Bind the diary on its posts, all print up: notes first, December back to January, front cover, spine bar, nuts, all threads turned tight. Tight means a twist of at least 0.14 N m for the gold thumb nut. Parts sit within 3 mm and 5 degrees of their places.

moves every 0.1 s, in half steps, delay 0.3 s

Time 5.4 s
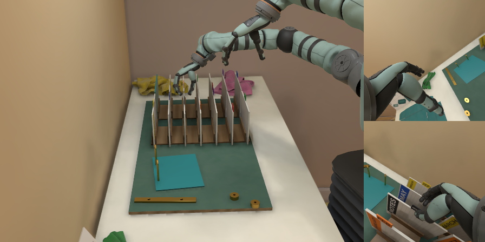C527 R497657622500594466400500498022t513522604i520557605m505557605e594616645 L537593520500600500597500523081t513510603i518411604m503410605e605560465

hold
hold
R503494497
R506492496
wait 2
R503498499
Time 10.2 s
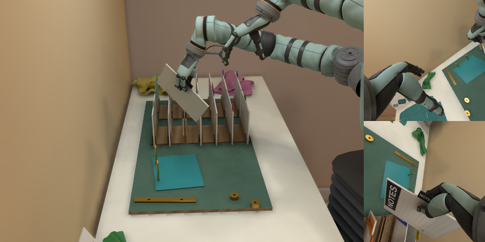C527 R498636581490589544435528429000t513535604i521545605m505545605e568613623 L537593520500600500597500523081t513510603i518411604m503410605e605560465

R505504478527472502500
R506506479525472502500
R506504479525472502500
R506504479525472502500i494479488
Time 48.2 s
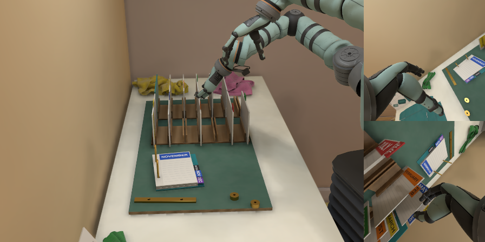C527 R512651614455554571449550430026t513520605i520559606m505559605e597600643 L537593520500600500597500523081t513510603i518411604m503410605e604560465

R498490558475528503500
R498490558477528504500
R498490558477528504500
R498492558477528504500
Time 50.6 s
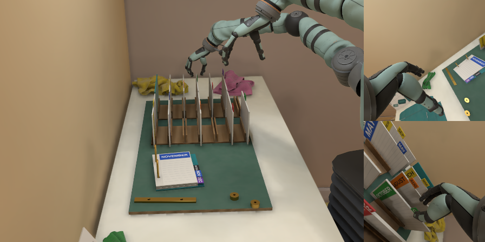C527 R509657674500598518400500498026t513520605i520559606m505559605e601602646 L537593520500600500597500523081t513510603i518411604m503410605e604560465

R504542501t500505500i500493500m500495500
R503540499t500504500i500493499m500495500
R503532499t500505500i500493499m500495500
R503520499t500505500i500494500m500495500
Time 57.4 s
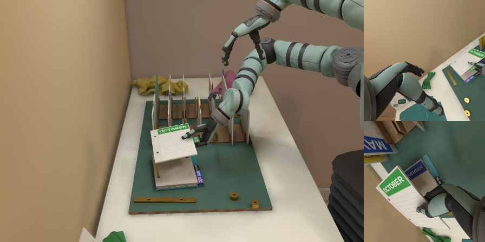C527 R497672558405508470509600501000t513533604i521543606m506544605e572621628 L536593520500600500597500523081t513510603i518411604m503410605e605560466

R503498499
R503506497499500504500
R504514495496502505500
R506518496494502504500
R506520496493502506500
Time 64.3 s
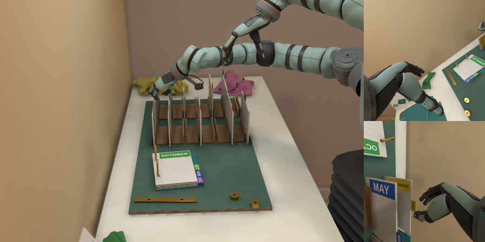C527 R475653610484577561406507466026t513520605i520559605m505559605e570622625 L537593520500600500597500523081t513510603i518411604m503410605e605560465

R483510526481524503500
R488508519486518503500
R494502510490512503500
hold
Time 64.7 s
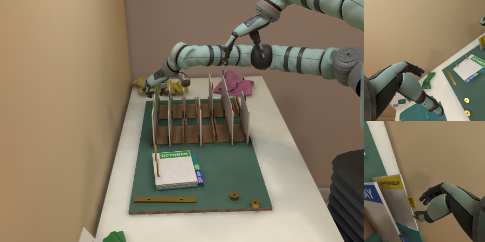C527 R470655617495587549401502488026t513520605i520559605m505559605e566623619 L537593520500600500597500523081t513510603i518411604m503410605e605560465

R504496500
hold
hold
R503510499t500505499i500498500m500497500
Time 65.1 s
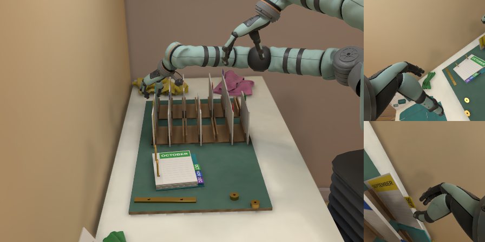C527 R468657620499591542400500498026t513520605i520559605m505559605e564624616 L536593520500600500597500523081t513510603i518411604m503410605e605559465

R503528499t500507499i500496500m500495500
R503542499t500506500i500496500m500495500e498514495
R504548500i500496500m500495500
R504542500t500503500i500496500m500495500
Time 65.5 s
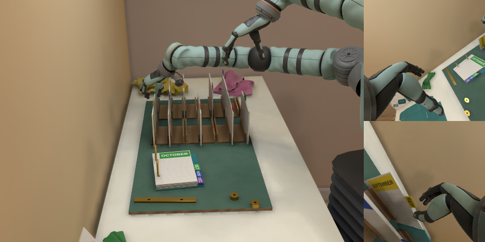C527 R468658620499591542400500497024t513521605i520559605m505558605e564624617 L537593520500600500597500523081t513510603i518411604m503410605e605559465

R504530500t500504500i500496500m500495500
R505514498t500505500i500495500m500495500
R503502497t500504500i500495500m500495500
R503496497t500505500i500495500m500495500
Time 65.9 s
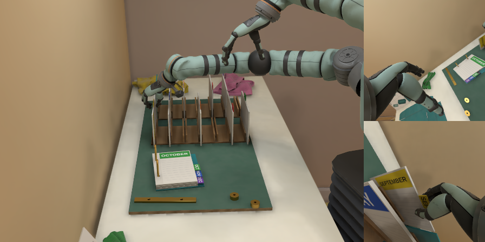C527 R468669620499590543400500497013t513527605i520554605m505552605e565628617 L536593520500600500597500523081t513510603i518411604m503410605e605559465

Rt500505500i500495500m500495500
Rt499500500i500495500m500500499
R503494497t500503499i499497500m500498499
R504482491t502518493i498493497m499491496
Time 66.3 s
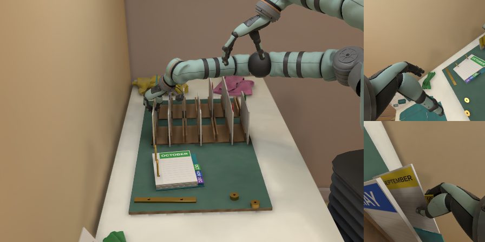C527 R468671620499590543400500497003t513532605i520548605m505547606e565629616 L537593520500600500597500523081t513510603i518411604m503410605e605559465

R503464482t504532483i496487493m499485492
R505438467t506540474i495482489m498481487
R505416455t506538475i496482490
R506402448500502500500
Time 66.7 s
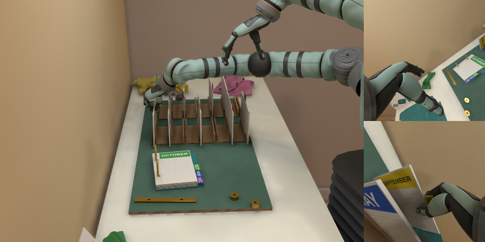C527 R468670619499591542400500497000t513532605i520545606m505545606e565629616 L536593520500600500597500523081t513510603i518411604m503410605e605559465

R505398446m498481488
R505398446
R505402446501498498500
R508416447508492501500
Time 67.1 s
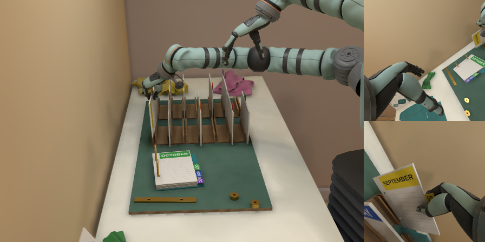C527 R468654611499591542400500498000t513534604i519545605m506544605e563623614 L537593520500600500597500523081t513510603i518411604m503410605e605559465

R515434448516484502500
R520462461521476502500e499488502
R520488471523474501500e508496516
R520500476525472502500e508506518
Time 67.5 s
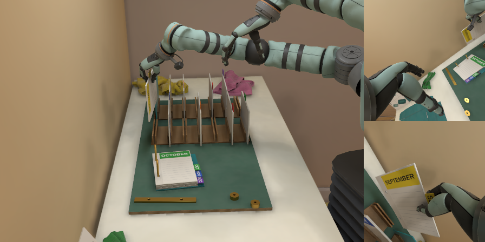C527 R469634599498589545400500495000t514535604i519546605m505544605e559614607 L536593520500600500597500523081t513510603i518411604m503410605e605559465

R520502476525472502500
R520500476525472502500
R522502477526472500500t504536476i496481490
R520500476526472500500
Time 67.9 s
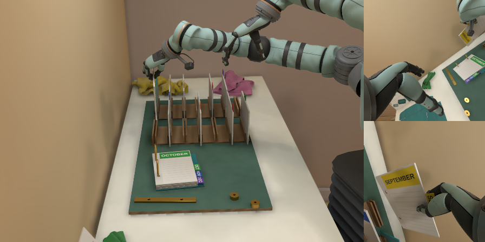C527 R472630593486580558403501476000t514535604i519546605m505544605e561613611 L537593520500600500597500523081t513510603i518411604m503410605e605560466

R520500478525472502500
R522502479525472502500
R520502478525472502500
R519500480527472502500
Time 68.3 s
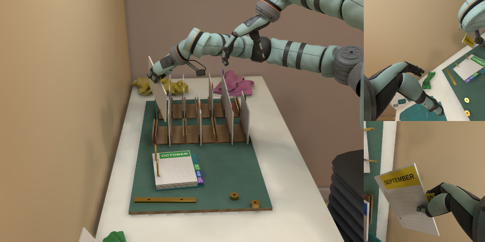C527 R475630588472567568410507456000t513535604i520545605m505544605e563615615 L537593520500600500597500523081t513510603i518411604m503410605e605560465

R520500478525472502500
R519500480525472502500
R518502481525472502500
R521502480525472502500
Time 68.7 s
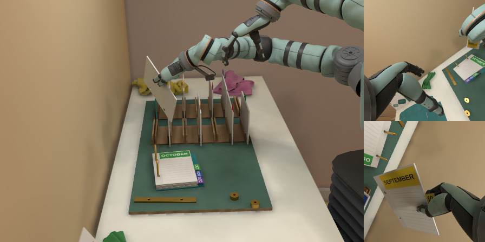C527 R479631584455552572421516440000t513535604i521545605m505544605e565615619 L537593520500600500597500523081t513510603i518411604m503410605e605560465

R520500482525472502500
R518500481525472502500
R518500481527474502500
R518502481527474502500
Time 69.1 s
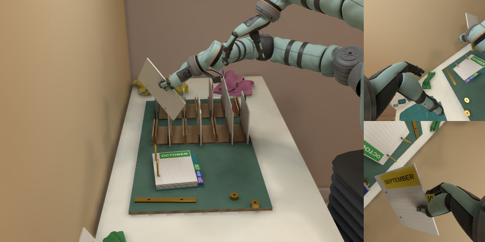C527 R482632580439537570435527429000t513535604i521545605m505544605e568616622 L537593520500600500597500523081t513510603i518411604m503410605e605560465

R518502483525472502500
R517502485526472500500
R517504485525472502500
R517506485525472502500
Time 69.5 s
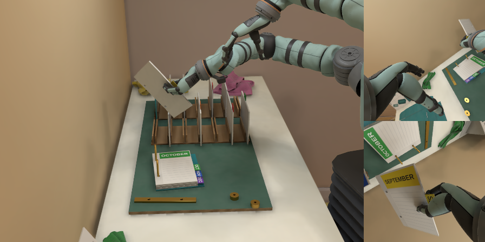C527 R485632576425523562450542424000t513535604i521545605m505544605e570615625 L537593520500600500597500523081t513510603i518411604m503410605e605560465

R517508485525472502500
R517510485525472502500
R517514485525472502500
R514516486527472502500
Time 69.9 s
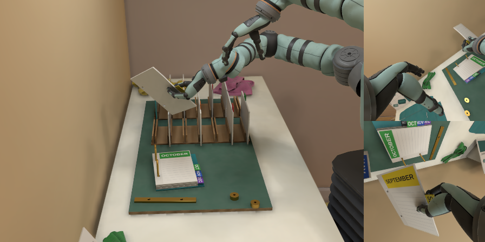C527 R488634572413511547467556424000t513535604i521545605m505544605e573614628 L537593520500600500597500523081t513510603i518411604m503410605e605560465

R514520486527472502500
R514524486525472502500
R513526488525472502500
R513528488525472502500
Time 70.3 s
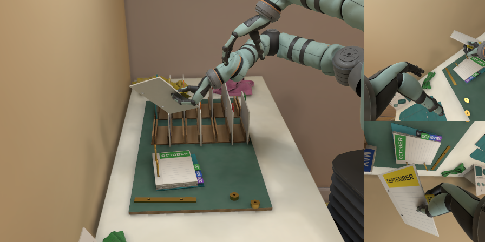C527 R491637568403501526483572433000t513535604i521545605m505544605e576614632 L537593520500600500597500523081t513510603i518411604m503410605e605560465

R513532488526472500500
R513536488527472502500
R513538490527472502500
R512538492525472502500
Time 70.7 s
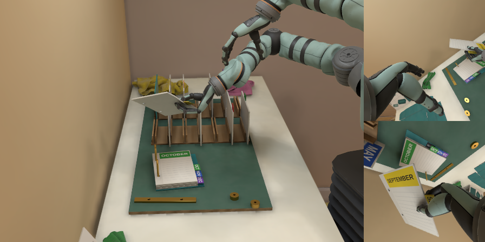C527 R493643565400497507494582444000t513535604i521545605m505544605e578614633 L537593520500600500597500523081t513510603i518411604m503410605e605560465

R510538491525472502500
R510540491525472502500
R510542491525472502500
R510540491527472502500
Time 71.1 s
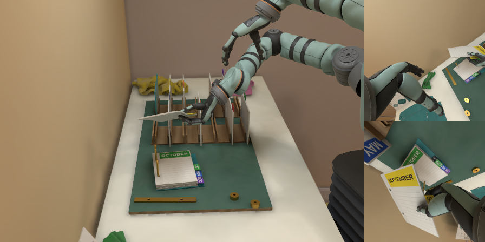C527 R495652563401497485503592461000t513535604i521545605m505544605e578615634 L537593520500600500597500523081t513510603i518411604m503410605e605560465

R507538492527472502500
R507538492525474502500
R507534494523476501500
R506524496517482500500
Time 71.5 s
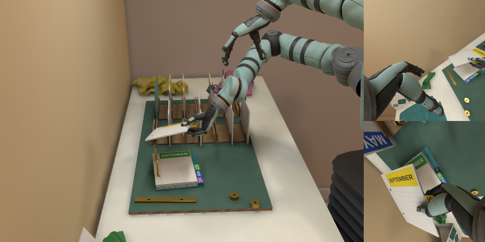C527 R497662560407500464507598481000t513535604i521545605m505544605e578616633 L537593520500600500597500523081t513510603i518411604m503410605e605560465

R505514498511488500500e492492493
R503504497
hold
R503496499
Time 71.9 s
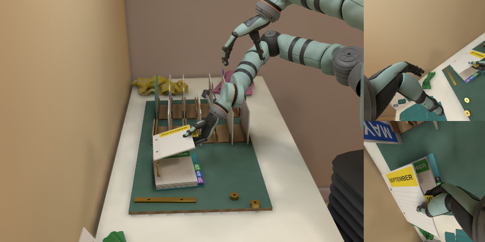C527 R498670559414506449508600499000t513535604i521545605m505544605e576616632 L536593520500600500597500523081t513510603i518411604m503410605e605560465

hold
hold
hold
R503504497502500505500
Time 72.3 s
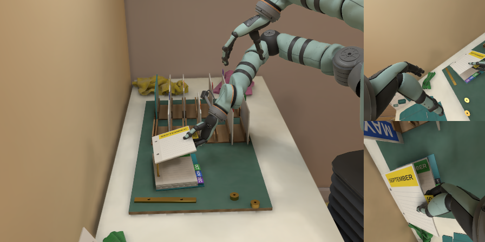C527 R498671559416508447508600501000t513535604i521545605m505544605e576615631 L537593520500600500597500523081t513510603i518411604m503410605e605560466

R503512497504500512500
R505518498506500517500
R505522498505500519500
R503520497504500517500
R503516497504500512500
